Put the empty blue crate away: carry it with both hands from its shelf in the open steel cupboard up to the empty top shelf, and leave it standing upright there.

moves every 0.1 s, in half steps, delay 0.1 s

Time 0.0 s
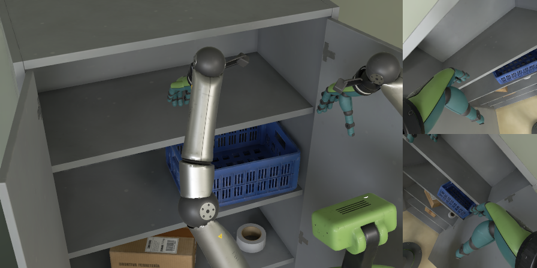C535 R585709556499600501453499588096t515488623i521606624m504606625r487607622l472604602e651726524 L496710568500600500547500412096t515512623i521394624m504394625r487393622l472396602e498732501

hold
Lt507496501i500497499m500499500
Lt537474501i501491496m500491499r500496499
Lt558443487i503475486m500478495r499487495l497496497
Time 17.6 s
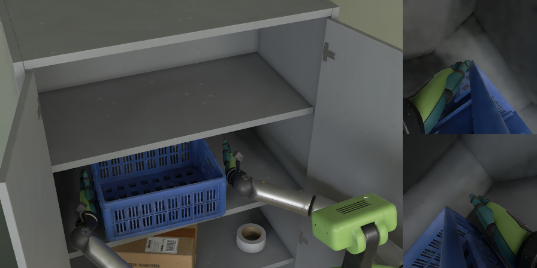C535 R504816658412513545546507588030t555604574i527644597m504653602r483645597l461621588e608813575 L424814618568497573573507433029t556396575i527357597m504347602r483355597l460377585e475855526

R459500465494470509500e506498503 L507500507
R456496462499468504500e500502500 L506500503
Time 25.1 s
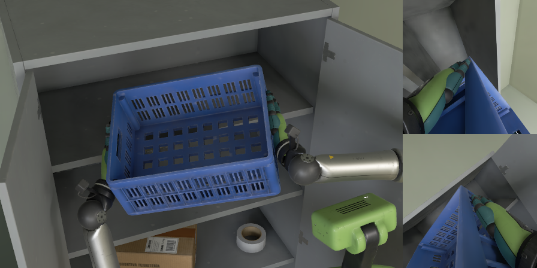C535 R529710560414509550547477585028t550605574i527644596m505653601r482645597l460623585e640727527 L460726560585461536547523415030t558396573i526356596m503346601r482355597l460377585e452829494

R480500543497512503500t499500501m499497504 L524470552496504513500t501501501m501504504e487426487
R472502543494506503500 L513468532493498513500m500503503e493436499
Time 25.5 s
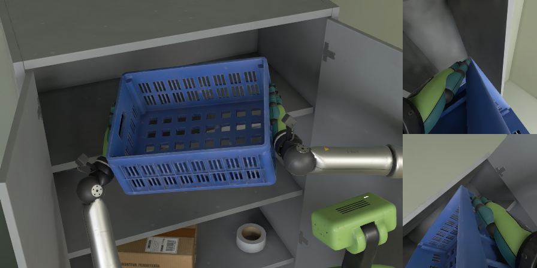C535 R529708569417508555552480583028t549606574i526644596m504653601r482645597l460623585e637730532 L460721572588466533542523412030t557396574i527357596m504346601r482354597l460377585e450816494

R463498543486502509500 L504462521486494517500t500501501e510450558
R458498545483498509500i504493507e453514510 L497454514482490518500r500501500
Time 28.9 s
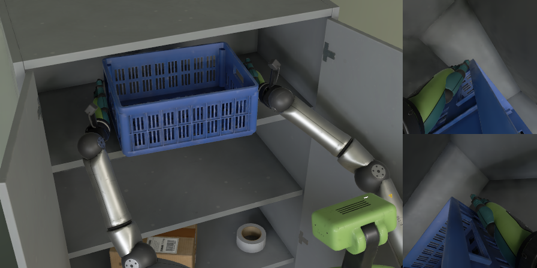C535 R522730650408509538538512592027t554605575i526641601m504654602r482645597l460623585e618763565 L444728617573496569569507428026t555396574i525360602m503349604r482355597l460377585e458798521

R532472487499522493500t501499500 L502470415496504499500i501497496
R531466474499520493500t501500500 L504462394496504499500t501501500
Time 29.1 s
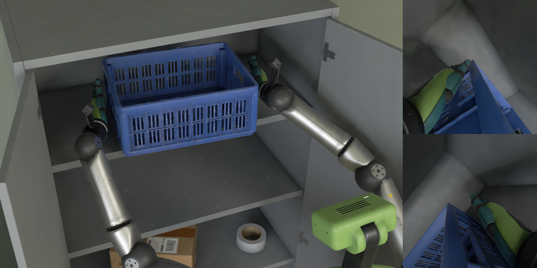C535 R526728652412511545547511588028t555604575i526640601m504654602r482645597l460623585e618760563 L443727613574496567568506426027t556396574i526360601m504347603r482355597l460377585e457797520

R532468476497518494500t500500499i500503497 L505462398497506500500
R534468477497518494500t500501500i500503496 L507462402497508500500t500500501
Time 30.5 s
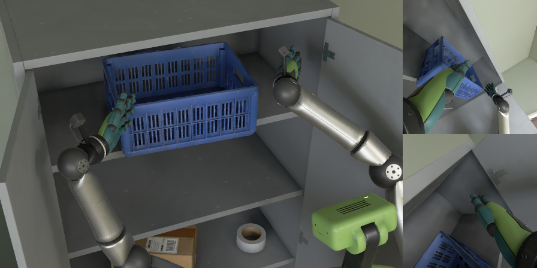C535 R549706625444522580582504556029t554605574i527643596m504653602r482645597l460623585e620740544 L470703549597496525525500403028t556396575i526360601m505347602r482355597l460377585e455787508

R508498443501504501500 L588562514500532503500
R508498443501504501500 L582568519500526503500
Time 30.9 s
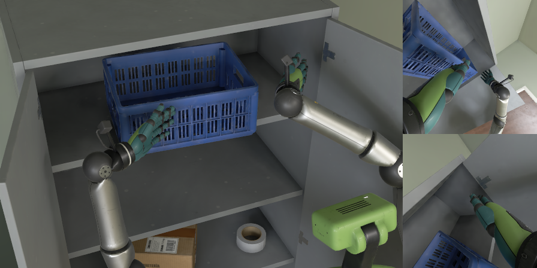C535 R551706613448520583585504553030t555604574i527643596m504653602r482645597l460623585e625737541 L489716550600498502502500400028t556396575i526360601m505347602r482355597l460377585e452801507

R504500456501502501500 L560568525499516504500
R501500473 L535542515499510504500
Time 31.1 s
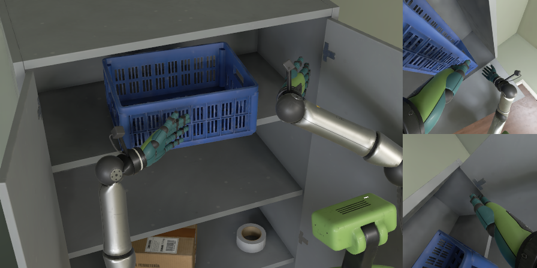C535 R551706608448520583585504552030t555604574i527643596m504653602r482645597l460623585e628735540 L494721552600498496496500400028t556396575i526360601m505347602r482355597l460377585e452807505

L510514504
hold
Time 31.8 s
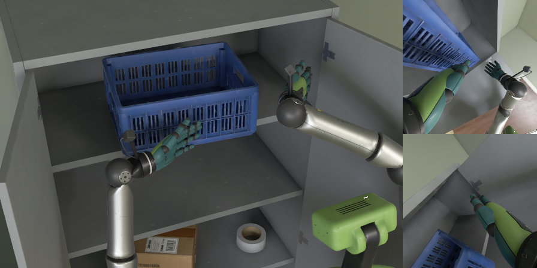C535 R552706604448519584585504552030t555604574i527643596m504653602r482645597l460623585e629735539 L500729555600500490490500400028t556396575i526360601m505347602r482355597l460377585e451810505

L479500558
L476500561
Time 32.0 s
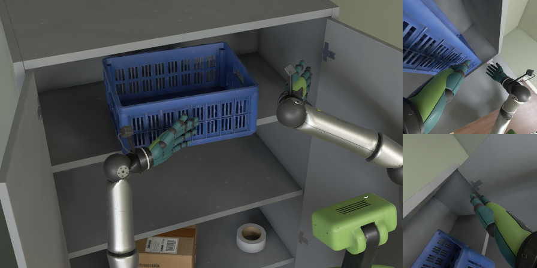C535 R552706604449519584585504552030t555604574i527643596m504653602r482645597l460623585e629735539 L498729561600500490490500400028t556396575i526360601m505347602r482355597l460377585e452810509

L476500564
L475500568m500497496
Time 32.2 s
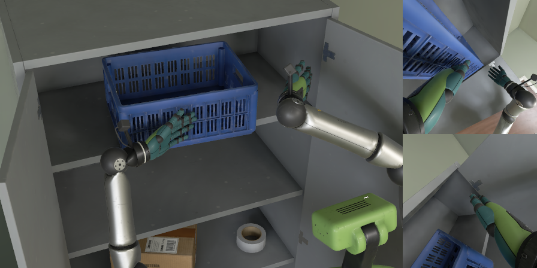C535 R552706604449519584585504552030t555604574i527643596m504653602r482645597l460623585e629735539 L495729567599500490490500401026t556396575i526360601m504350605r482355597l460377585e454809514

L476500567m500496496
L479500558m500496496e514482528
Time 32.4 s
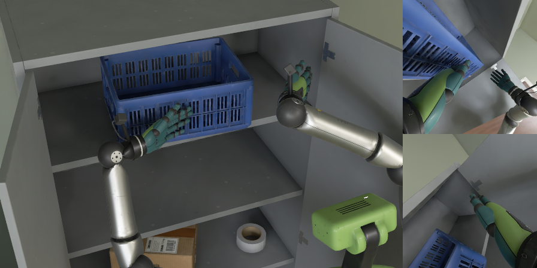C535 R552706604449519584585504552030t555604574i527643596m504653602r482645597l460623585e629735539 L493729574599500490490500401027t556396575i526360601m504349605r482355597l460377585e456807519

L483500542m500496496
L489500528m500497496
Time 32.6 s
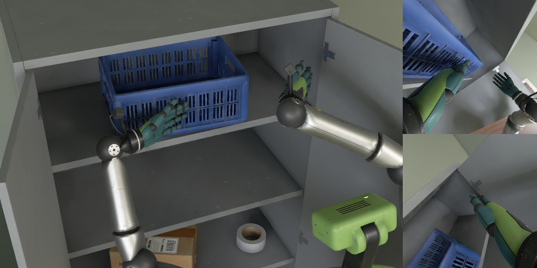C535 R552706604449519584586504552030t555604574i527643596m504653602r482645597l460623585e629735539 L491729580599500490490500401028t556396575i526360601m505347603r482355597l460377585e458805522

L494500514m500497496
L497500506m500497496
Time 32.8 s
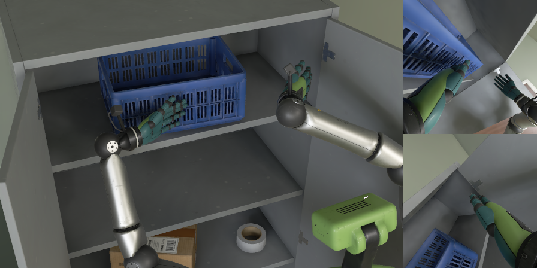C535 R552706604449519584585504552030t555604574i527643596m504653602r482645597l460623585e629735539 L490729583599500490490500401028t556396575i526360601m505347602r482355597l460377585e459803524

Lm500498497
hold
L499500496
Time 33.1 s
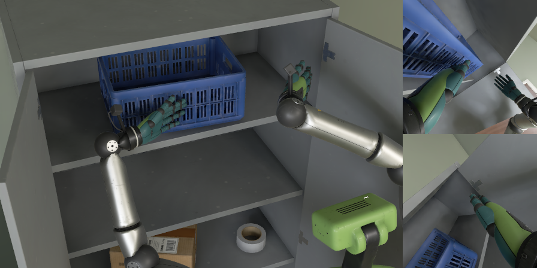C535 R552706604448519584585504552030t555604574i527643596m504653602r482645597l460623585e629735539 L490729583599500490490500401028t556396575i526360601m504347602r482355597l460377585e459803525

L501500476
L504500450m500499499
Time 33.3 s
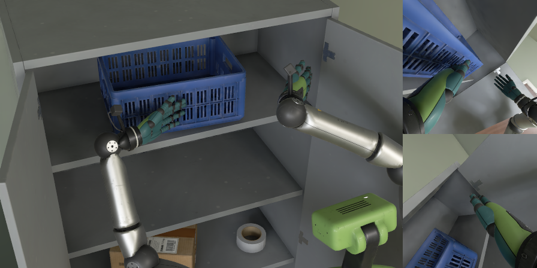C535 R552706604448519584585504552030t555604574i527643596m504653602r482645597l460623585e629735539 L490729582600500490490500400029t556396575i526360601m504345600r482355597l460377585e459803524

L505500424m500501502
L507500405m500502503
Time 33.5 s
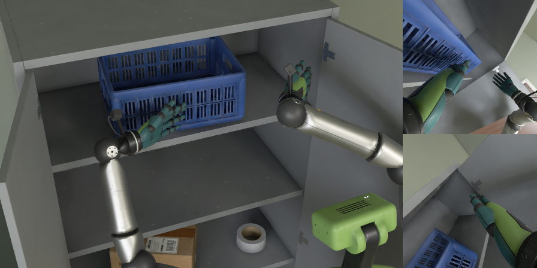C535 R552706604448519584585504552030t555604574i527643596m504653602r482645597l460623585e629735539 L490729578600500490490500400029t556396575i526360601m504345599r482355597l460377585e457805521

L508500395
L508500398
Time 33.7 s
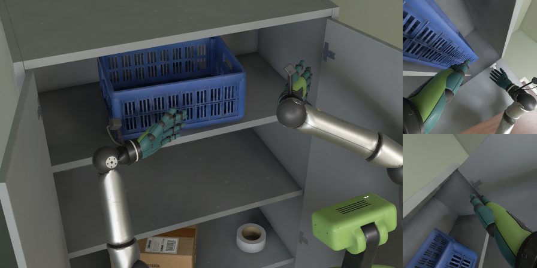C535 R552706604448519584585504552030t555604574i527643596m504653602r482645597l460623585e629735539 L491729565600500491491500400028t556396575i526360601m504346601r482355597l460377585e454807514

L507500417e481510431
L505500438
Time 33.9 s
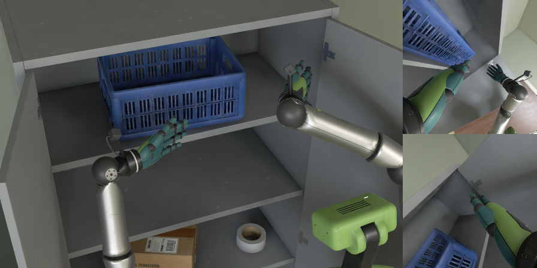C535 R552706604448519584585504552030t555604574i527643596m504653602r482645597l460623585e629735539 L492729554600500491491500400028t556396575i526360601m504346602r482355597l460377585e452809506

L503500466
hold
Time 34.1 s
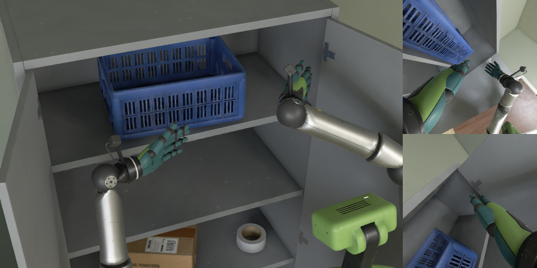C535 R552706604448519584585504552030t555604574i527643596m504653602r482645597l460623585e629735539 L492729548600500491491500400028t556396575i526360601m504346602r482355597l460377585e450810500

L500500500
L500500500
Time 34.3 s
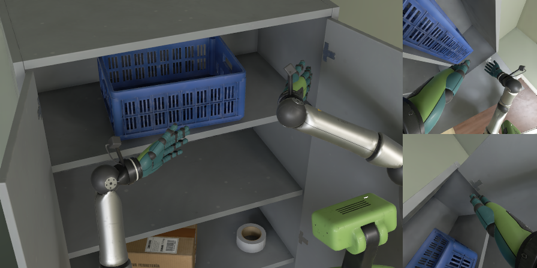C535 R552706604448519584585504552030t555604574i527643596m504653602r482645597l460623585e629735539 L492729548600500490490500400028t556396575i526360601m504346602r482355597l460377585e450810499

hold
hold
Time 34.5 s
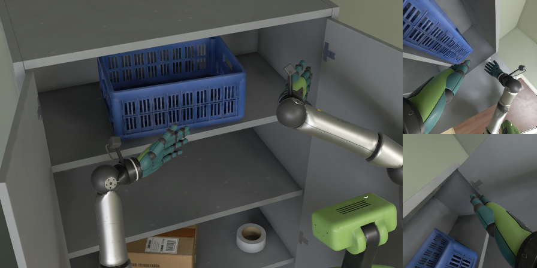C535 R552706604448519584585504552030t555604574i527643596m504653602r482645597l460623585e629735539 L492729548600500490490500400028t556396575i526360601m504346602r482355597l460377585e450810499

hold
hold
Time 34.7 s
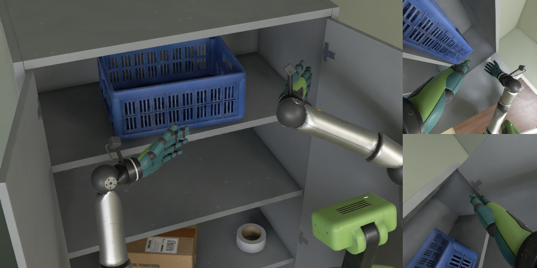C535 R552706604448519584585504552030t555604574i527643596m504653602r482645597l460623585e629735539 L492729548600500490490500400028t556396575i526360601m504346602r482355597l460377585e450810499

hold
hold
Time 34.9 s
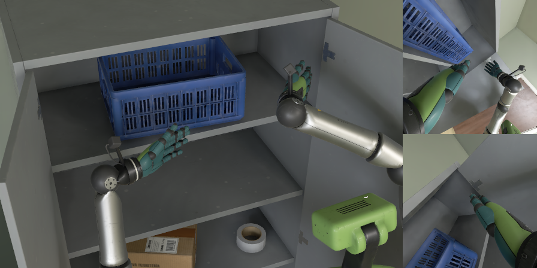C535 R552706604448519584585504552030t555604574i527643596m504653602r482645597l460623585e629735539 L492729548600500490490500400028t556396575i526360601m504346602r482355597l460377585e450810499

hold
hold
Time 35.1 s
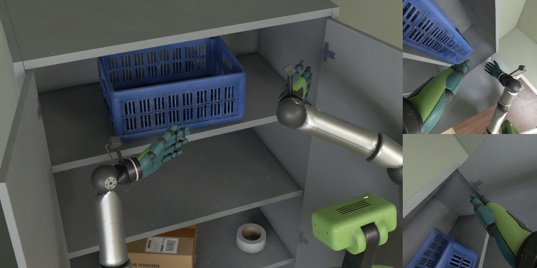C535 R552706604448519584585504552030t555604574i527643596m504653602r482645597l460623585e629735539 L492729548600500490490500400028t556396575i526360601m504346602r482355597l460377585e450810499

done
